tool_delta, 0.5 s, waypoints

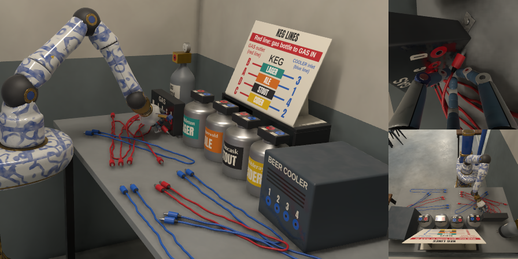R -107 676 1961, 29 61 73, -67 68 -30, 11, tips 0 -14 147, 12 8 147, -11 7 147. Base. Camera 1478, 2 33 94, 100 -6 0

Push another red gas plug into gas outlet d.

R500500500500500500489t500505499i492494500m505498499 B500500500
